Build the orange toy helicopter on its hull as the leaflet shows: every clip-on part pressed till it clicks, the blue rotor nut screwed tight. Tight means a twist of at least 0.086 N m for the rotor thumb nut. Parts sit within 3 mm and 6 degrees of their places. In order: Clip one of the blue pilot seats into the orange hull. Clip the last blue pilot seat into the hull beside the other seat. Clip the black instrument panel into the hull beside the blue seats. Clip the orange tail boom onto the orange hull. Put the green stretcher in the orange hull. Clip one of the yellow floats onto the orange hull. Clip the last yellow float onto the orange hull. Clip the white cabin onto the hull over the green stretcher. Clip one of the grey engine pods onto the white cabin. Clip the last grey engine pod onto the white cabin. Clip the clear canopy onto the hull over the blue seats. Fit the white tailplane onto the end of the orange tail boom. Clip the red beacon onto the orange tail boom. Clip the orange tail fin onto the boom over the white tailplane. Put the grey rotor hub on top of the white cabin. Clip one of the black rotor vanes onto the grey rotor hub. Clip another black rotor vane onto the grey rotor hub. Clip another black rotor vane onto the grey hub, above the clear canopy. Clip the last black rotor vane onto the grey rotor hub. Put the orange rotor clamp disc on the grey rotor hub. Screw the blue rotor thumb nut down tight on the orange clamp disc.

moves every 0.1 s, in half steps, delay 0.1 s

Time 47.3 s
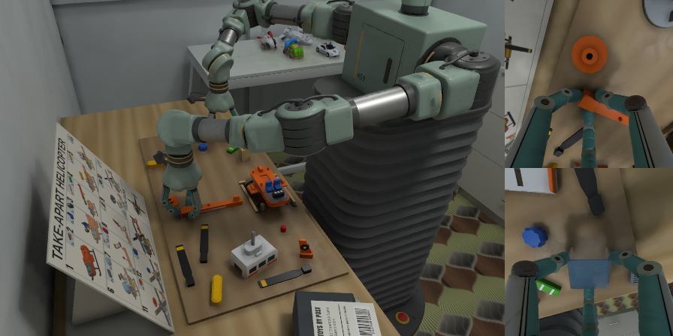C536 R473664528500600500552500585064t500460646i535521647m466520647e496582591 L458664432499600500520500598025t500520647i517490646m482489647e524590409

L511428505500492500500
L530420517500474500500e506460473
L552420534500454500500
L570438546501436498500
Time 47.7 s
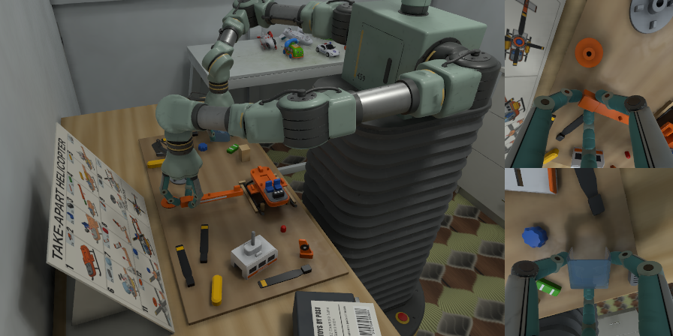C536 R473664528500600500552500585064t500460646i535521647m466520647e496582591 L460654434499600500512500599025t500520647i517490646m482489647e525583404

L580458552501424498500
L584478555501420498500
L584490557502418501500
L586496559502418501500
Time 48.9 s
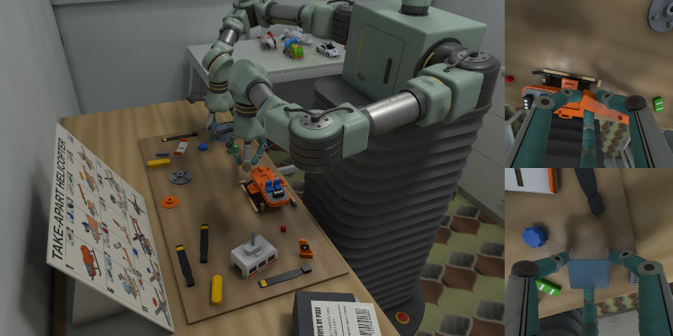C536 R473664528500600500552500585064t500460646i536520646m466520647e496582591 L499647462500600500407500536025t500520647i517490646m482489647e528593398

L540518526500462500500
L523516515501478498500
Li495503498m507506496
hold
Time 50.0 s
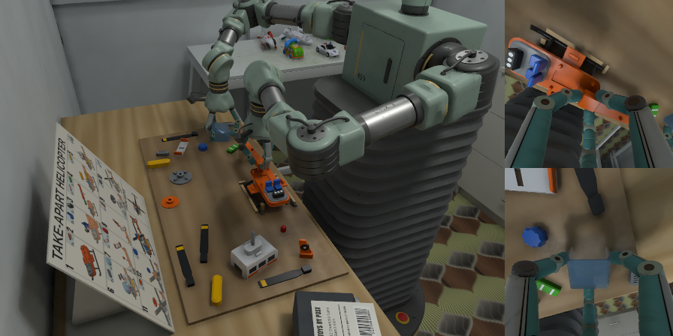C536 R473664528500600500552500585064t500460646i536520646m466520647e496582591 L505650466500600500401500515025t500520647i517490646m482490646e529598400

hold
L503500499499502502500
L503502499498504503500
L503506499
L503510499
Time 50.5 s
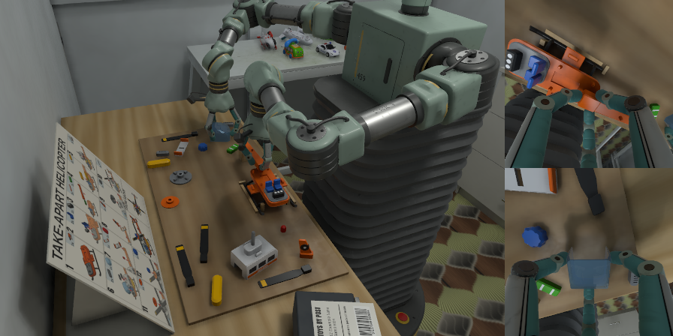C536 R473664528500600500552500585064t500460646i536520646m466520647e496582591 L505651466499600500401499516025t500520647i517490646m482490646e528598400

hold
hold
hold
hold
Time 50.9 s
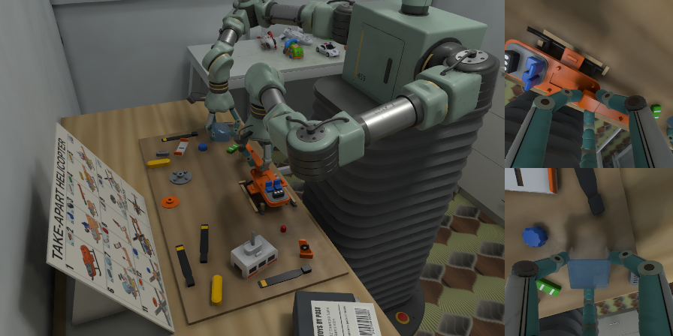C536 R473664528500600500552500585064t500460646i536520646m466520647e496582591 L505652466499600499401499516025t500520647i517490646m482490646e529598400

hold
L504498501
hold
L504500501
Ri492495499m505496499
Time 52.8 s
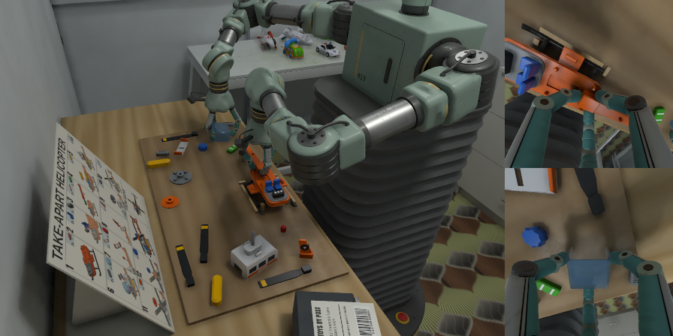C536 R473664528500600500552500585064t500460646i535520646m466519647e496582591 L505655466498600500401498516025t500520646i517490645m482489646e529601400

hold
R501498498
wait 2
L503502499t500497499i498502500m503503499
L503498499t500501500i499500500m501500500
Lt500502500i501499500m499499500
L503498499t500502500i502499500m498499500
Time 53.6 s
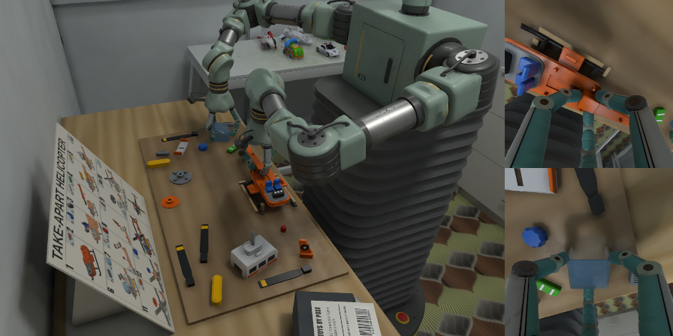C536 R473664528500600500552500585064t500460646i535520646m466519647e496582591 L505655466499600500401499516027t500521646i518489646m481488646e529601400

Ri493494498m506498498 L503492499
L503486499m499500500
L503486499
Li499500500
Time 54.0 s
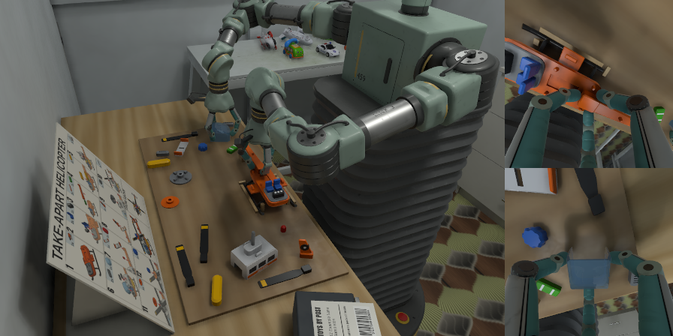C536 R473664528500600500552500585064t500460646i535520646m466520646e496582591 L505654466498600500401499516029t500522646i519488646m480487646e529600400

L503494499
hold
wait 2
Lt500496501i498502501m502502501
hold
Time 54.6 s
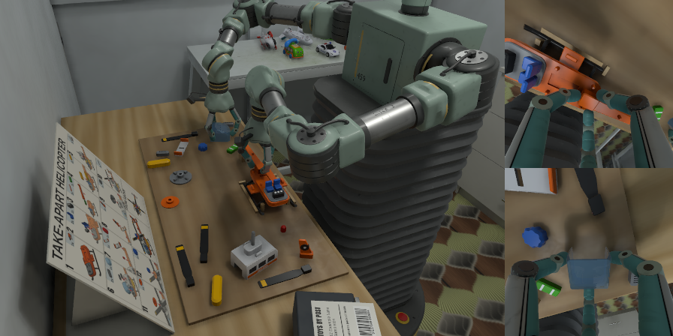C536 R473664528500600500552500585064t500460646i535520646m466520646e496582591 L505654466499600500401499516028t500521646i519488646m480488646e529599400

Lt500498500i500501500m503502500
Rm505496499 Lt500498498i497502498m503502498
Lt500494497i493505496m506504497
Li493504497
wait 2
L503504499m506504497
L503508499
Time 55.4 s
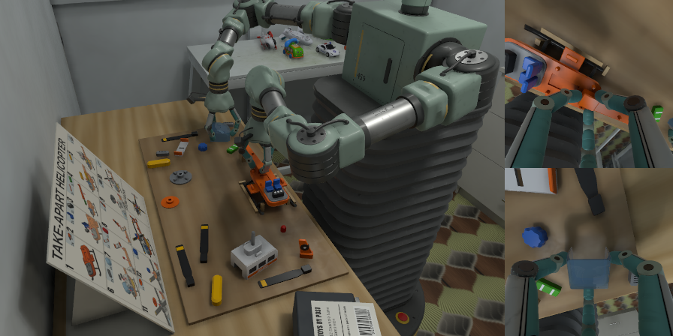C536 R473664528500600500552500585064t500460646i535520646m466519646e496582591 L505654466499600500401499516025t500519646i517490646m481488646e529599400

L503510499
Li493504497m506505497
Lt500494498
Li494504498
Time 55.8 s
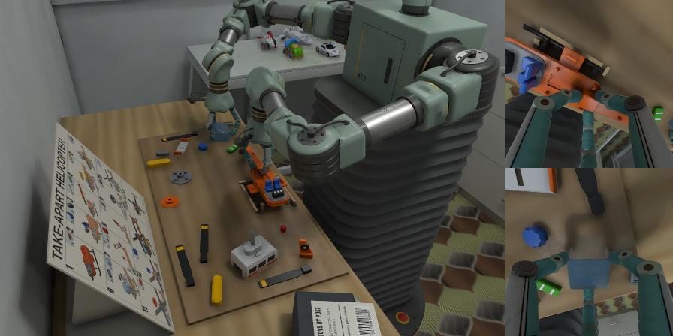C536 R473664528500600500552500585064t500460646i535520646m466519646e496582591 L505654466498600500401498516024t500519646i517490645m482489645e529600400

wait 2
R500488500 L503500499t500497499i497502499m503503499
R497480501 L503498499t500501500i499500500m501500500
R486482503502498501500 Lt500502500i501499500m499499500
R478490505503496502500 L503496499t500503500i502499500m498499500
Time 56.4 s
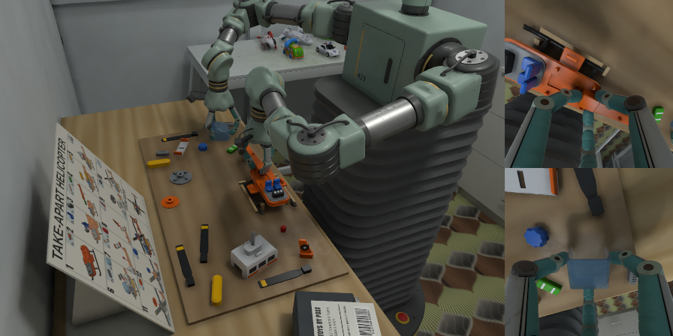C536 R472663529500600500552500585064t500460646i535520646m466519646e496581591 L505654466498600500401499516027t500520646i518489646m481488646e529600400

R481496504 L503490499t500503500i503498500m496499500
L503482499t500509500i508496500m492496500
L503470499t500517500i515492501m485492501
L504462498t500523500i520489501m480489501
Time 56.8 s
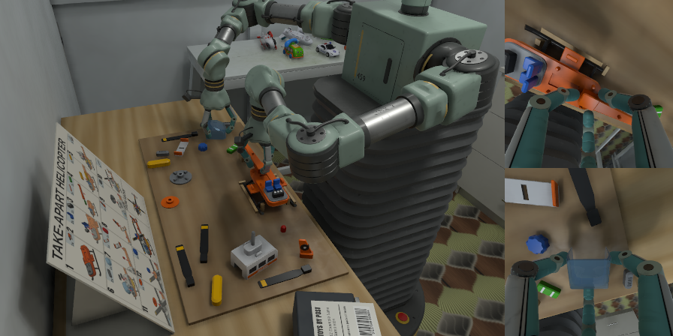C536 R469662529499600501551500586064t500460646i535520646m466519646e496581590 L505652466499600500401499516046t500531647i526485646m473484646e529598400

L508456488500494500500t500521500i519489501m482490501
L515456474500490500500m489494500
L529462452500480500500e521492454
L540470431500470500500
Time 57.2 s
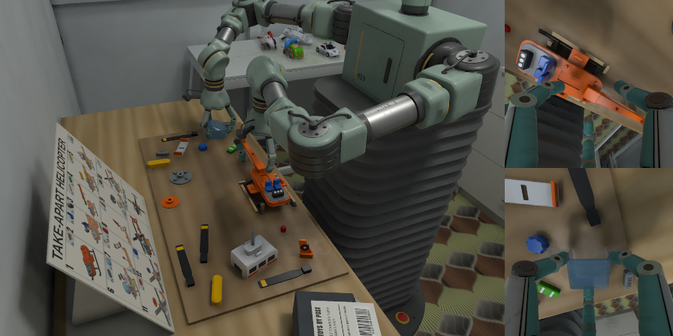C536 R469662529499600501551500586064t500460646i535520646m466519646e496581590 L507646463498600500401498511086t500551647i544475647m456474647e529594397

L552476410500460500500
L559478398500456500500
L563478393500454500500
L564476391501452498500
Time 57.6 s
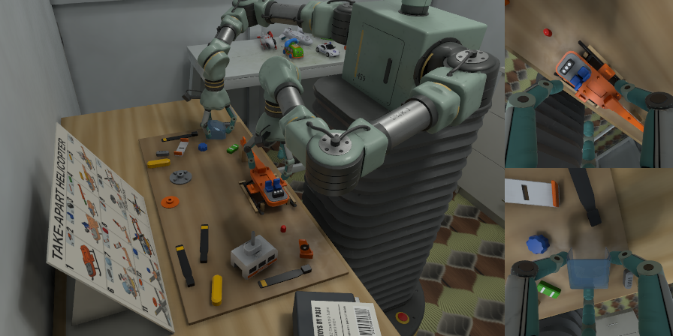C536 R469662529499600501551500586064t500460646i535520646m466519646e496581590 L515642447498600500401498488087t500552647i544474647m455474647e538595382

L564476391501452498500
L565476390501452498500
L565476390499452497500e598500416
L565476390499452497500
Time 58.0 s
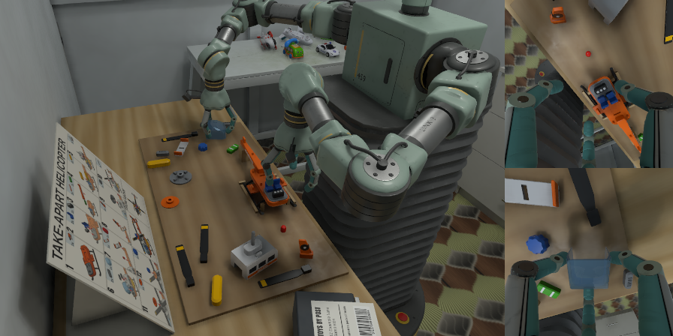C536 R469662529499600501551500586064t500460646i535520646m466519646e496581590 L525638429499600500408499461087t500552647i544474647m455474647e553595367

L564478391498452499500
Rm505497499 L563478388500452500500
L563476388500452500500
L563476388501452498500
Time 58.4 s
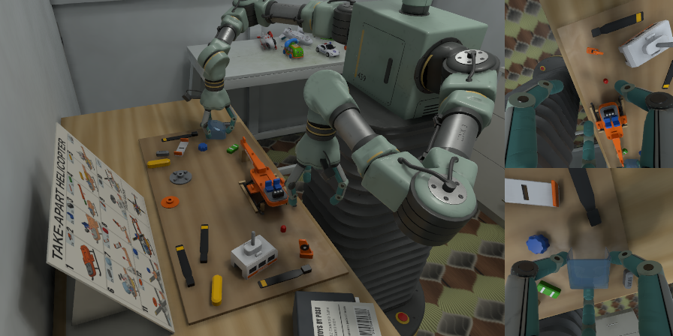C536 R469662529499600501551500586064t500460646i535520646m466519646e496581590 L535635411499600500422499438087t500552647i544474647m455474647e573593354

L564476391499452497500
L563478393499452497500
L561478399498454499500
L556482407500460500500
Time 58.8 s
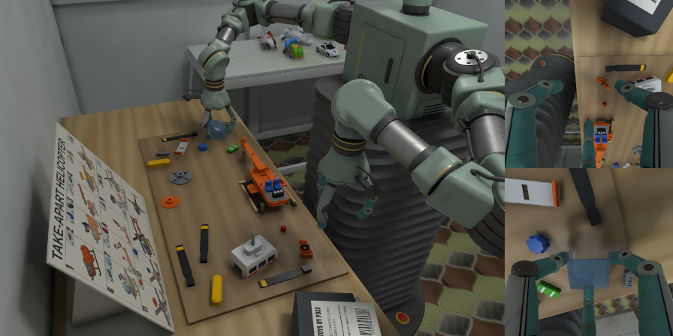C536 R469662529499600501551500586064t500460646i535520646m466519646e496581590 L545632394500600500442500419087t500552647i544474647m455474647e595589347

L543494427500468500500
L530508450500478500500
L517512473
R500498500
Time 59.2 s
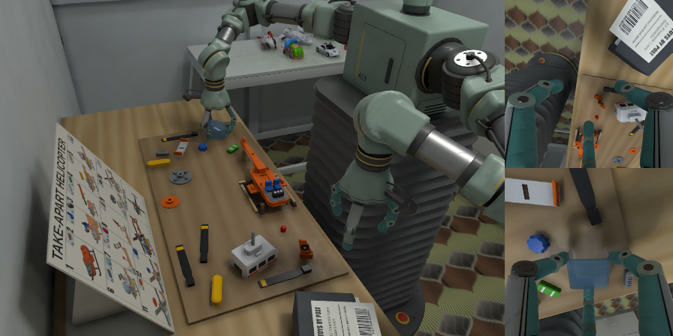C536 R469662529499600501551500586064t500460646i535520646m466519646e496581590 L551632384500600501454500411087t500552647i544474647m455474647e607587345

hold
hold
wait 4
R501498503 L501498503
hold
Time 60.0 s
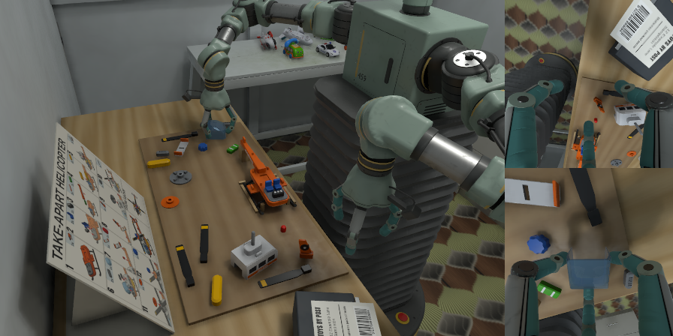C536 R469662529499600501551500586064t500460646i535520646m466519646e496581590 L551632383500600500455500411087t500552647i544474647m455474647e609587345

hold
hold
R503500502499502504500
R505504503
R505508503499502504500
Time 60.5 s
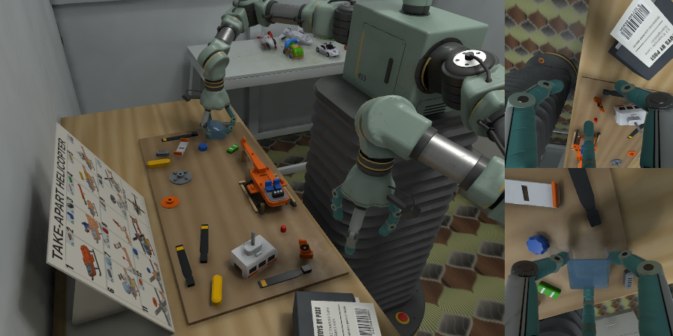C536 R469662529498600501551500586064t500460646i535520646m466519646e496581590 L551633383500600500455500411087t500552647i544474647m455474647e609587345

R503510502
R503508499
hold
hold
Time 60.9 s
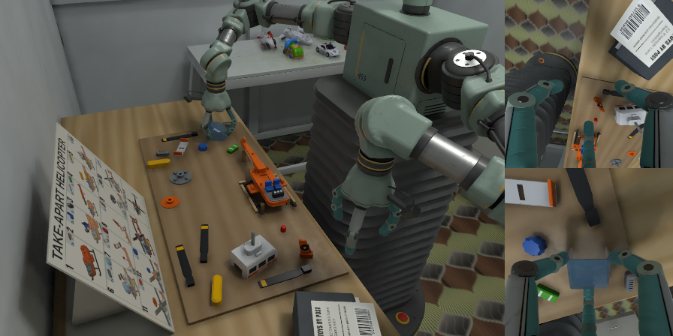C536 R469664529497600501552501585064t500460646i535520646m466519646e496582591 L551632383500600500455500411087t500552647i544474647m455474647e608587345

R502500501
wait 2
R502498501t500503499i496498499m502499500
Rt500501500i500500501m500500501
R502496501t500499500i501501500m499501500
Rt500497500i502501500m498501500
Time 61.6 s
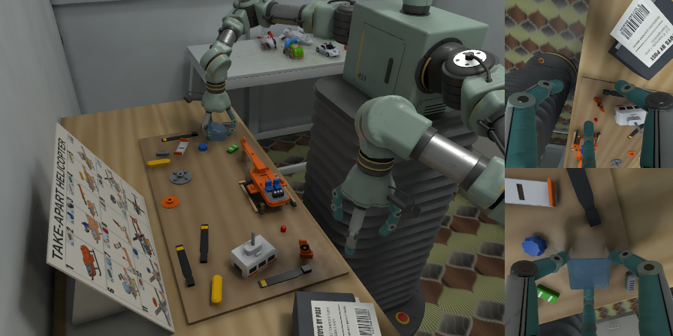C536 R469664529497600501552501585067t500458646i537521647m465520646e496582591 L551633383500600500455500411087t500552647i544474647m455474647e608587345

R502490501t500496500i503501500m497502500
R502480501t500496500i503501500m496502500
R502468501i502501500m496502500
R502458501i501501500
R502450501i501501500
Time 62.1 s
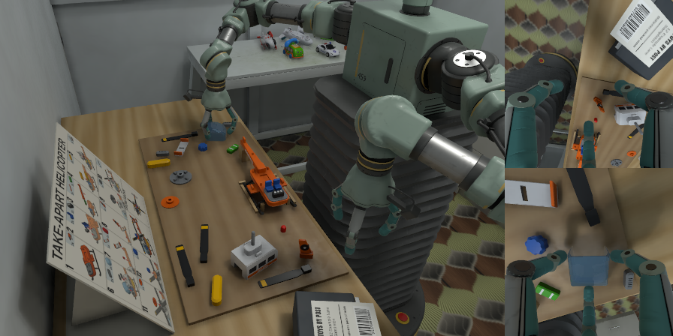C536 R469661529497600501552501585074t500454646i539522647m461522646e496580591 L551633383500600500455500411087t500552647i544474647m455474647e608587345

R504452501m499501500
R503464499
hold
R502490501
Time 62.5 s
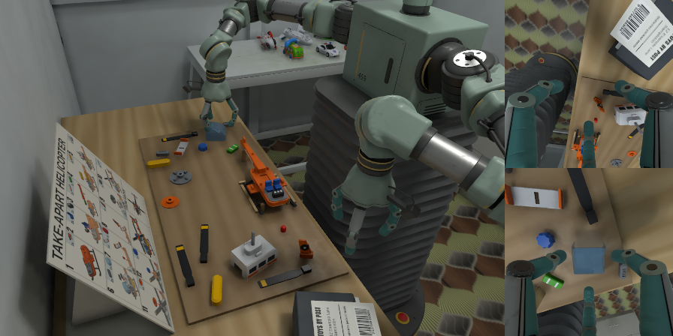C536 R469655529497600501552501585076t500454646i540523647m460523646e497578592 L551632383500600500455500411087t500552647i544474647m455474647e608587345

hold
hold
R502498501
R502492501
R502482501
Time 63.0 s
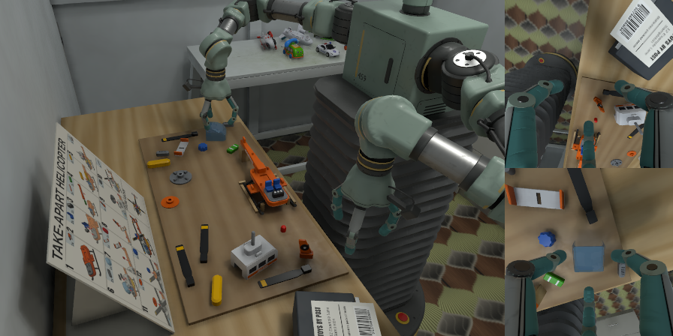C536 R469654529497600501552501585076t500454646i540523647m460523646e497577592 L551633383500600500455500411087t500552647i544474647m455474647e608587345

R502476501
hold
hold
hold
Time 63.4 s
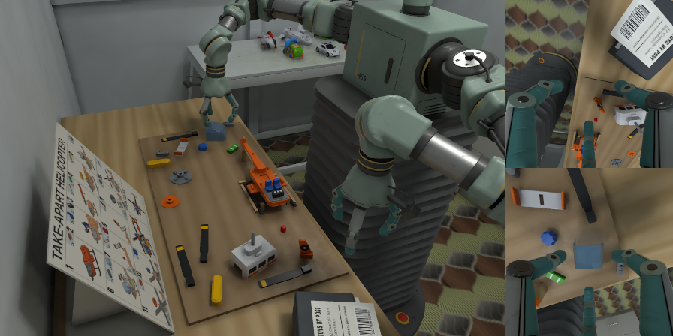C536 R469651529497600501552501585076t500454646i540523647m460523646e497576593 L551632383500600500455500411087t500552647i544474647m455474647e608587345

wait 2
Rt500494502i505503502m495503502
Rt500487503i515509503m485508503
Rt500472501i521513501m477513501
Rt500474499i524514498m476514498
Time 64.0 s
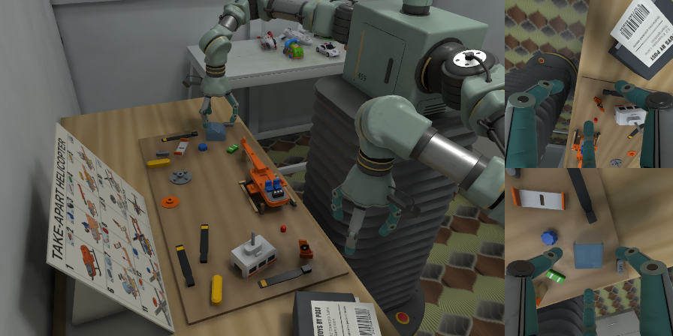C536 R469651529497600501552501585108t500438649i554531650m446531649e497576593 L551633383500600500455500411087t500552647i544474647m455474647e608587345

Ri517510497m483510497
Rt500491498
Rt500494499
hold
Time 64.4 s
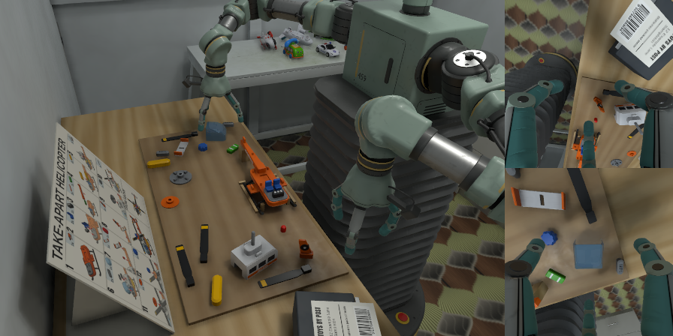C536 R469651529497600501552501585142t500418647i570541647m429541647e497576593 L551633383500600500455500411087t500552647i544474647m455474647e608587345

Rt500499500
Rt500506500i497498500m504498500 L499498502
R504494498500492500500t500513500i490494500m511494500 L482502498
R506494494502484501500i490494500 L461506494
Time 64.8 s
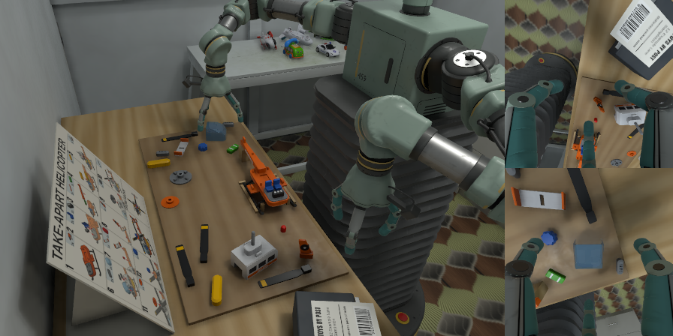C536 R469651529497600501551501586136t500424647i566538647m434538647e497576593 L550633383500600500455500411087t500552647i544474647m455474647e608588345

R508492491505476503500t500509500i491495500m510494500 L433512490
R510490488507468504500t500506500i491495500m510494500 L411516487
R512488486506462506500t500505500i491495500m510494500 L389520483
R513488484506458506500t500506500i491495500m510494500e489482483 L378522482
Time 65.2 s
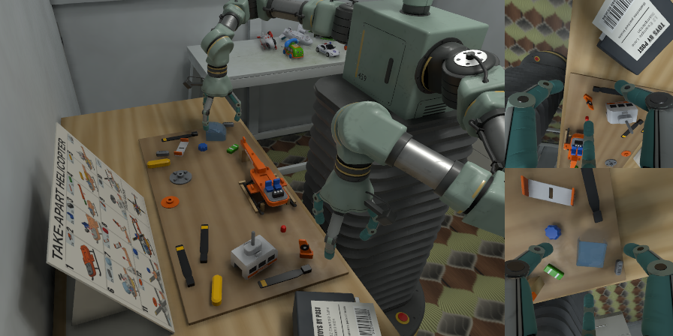C536 R471650528494600503537499593109t500435647i554531647m448530647e496575591 L537635381500600501455501411087t500552647i544474647m455474647e597590347

R515486484507454507500t500507500i491495500m510494500 L372524481
R516486482509450508500t500508500i491495500m510494500 L369524481
R518484480508446510500t500508500i490495500m510494498 L367524480
R518484480506446509500t500508499i490494496m510494493 L367526480
